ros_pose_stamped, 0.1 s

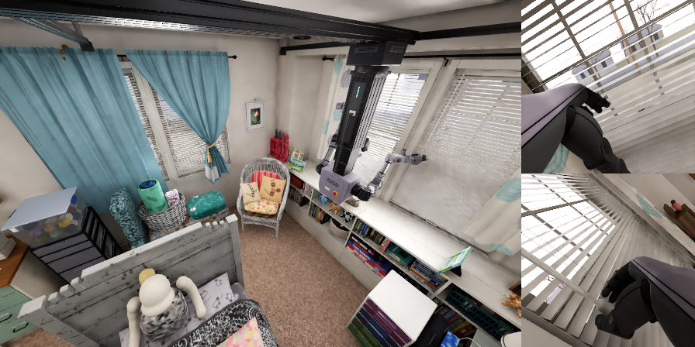R 640 -295 621, 100 7 0, 7 -100 0, 27, tips 15 26 124, 22 68 125, 5 68 125, -11 41 62, -27 38 57. L 516 356 826, 42 -15 -89, -90 -12 -41, 96, tips 15 12 123, 26 -105 124, 5 -106 125, -16 -106 122, -40 -102 103. Base. Camera -1274 -716 1318, 45 72 -54, 85 -53 0
right_pose: {position: {x: 0.6402, y: -0.2953, z: 0.6212}, orientation: {x: -0.705, y: -0.023, z: -0.708, w: 0.025}}
right_gripper: {position: 0.0270}
right_thumb: {thumb_x: 0.0146, thumb_y: 0.0257, thumb_z: 0.1242}
right_index: {index_x: 0.0223, index_y: 0.0677, index_z: 0.1247}
right_middle: {middle_x: 0.0050, middle_y: 0.0675, middle_z: 0.1253}
right_ring: {ring_x: -0.0115, ring_y: 0.0411, ring_z: 0.0622}
right_little: {little_x: -0.0272, little_y: 0.0379, little_z: 0.0567}
left_pose: {position: {x: 0.5157, y: 0.3559, z: 0.8256}, orientation: {x: -0.718, y: 0.657, z: -0.211, w: 0.091}}
left_gripper: {position: 0.0960}
left_thumb: {thumb_x: 0.0150, thumb_y: 0.0120, thumb_z: 0.1231}
left_index: {index_x: 0.0259, index_y: -0.1054, index_z: 0.1244}
left_middle: {middle_x: 0.0050, middle_y: -0.1062, middle_z: 0.1253}
left_ring: {ring_x: -0.0161, ring_y: -0.1064, ring_z: 0.1217}
left_little: {little_x: -0.0397, little_y: -0.1020, little_z: 0.1032}
base: {forward: 0.0000, left: 0.0000, turn_left: 0.000}

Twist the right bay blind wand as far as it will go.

right_pose: {position: {x: 0.6404, y: -0.2959, z: 0.6212}, orientation: {x: -0.695, y: -0.118, z: -0.699, w: 0.120}}
right_gripper: {position: 0.0266}
right_thumb: {thumb_x: 0.0146, thumb_y: 0.0260, thumb_z: 0.1242}
right_index: {index_x: 0.0223, index_y: 0.0677, index_z: 0.1257}
right_middle: {middle_x: 0.0050, middle_y: 0.0677, middle_z: 0.1253}
right_ring: {ring_x: -0.0115, ring_y: 0.0400, ring_z: 0.0655}
right_little: {little_x: -0.0272, little_y: 0.0379, little_z: 0.0597}
left_pose: {position: {x: 0.5158, y: 0.3558, z: 0.8256}, orientation: {x: -0.718, y: 0.657, z: -0.211, w: 0.091}}
